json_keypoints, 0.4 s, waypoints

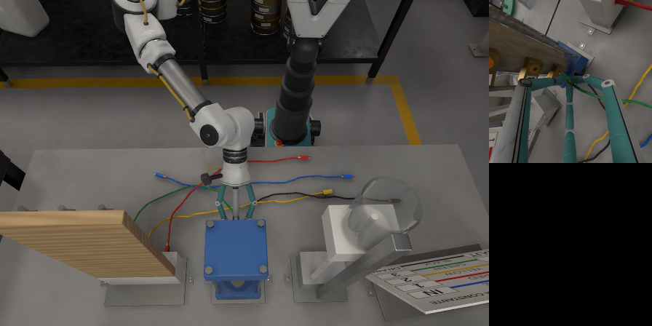R 715 -224 909, 63 4 -78, -78 -5 -63, 9, tips 0 -17 200, 8 2 199, -7 2 198. Base. Camera 980 -196 1738, -50 -2 -87, -4 100 0
{"arm": {"points": [639.3, -228.4, 1002.6, 726.0, -223.1, 918.6, 703.5, -224.4, 900.3], "thumb": [0.0, -16.7, 199.6], "index": [8.4, 1.6, 198.7], "middle": [-7.3, 1.7, 198.4]}, "base": [0.0, 0.0, 0.000]}

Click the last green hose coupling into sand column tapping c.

{"arm": {"points": [647.3, -225.3, 997.1, 732.8, -219.9, 912.0, 712.2, -221.1, 895.4], "thumb": [0.0, -16.6, 199.5], "index": [-5.3, 0.5, 193.7], "middle": [6.2, 0.4, 193.6]}, "base": [0.1, 0.0, 0.000]}
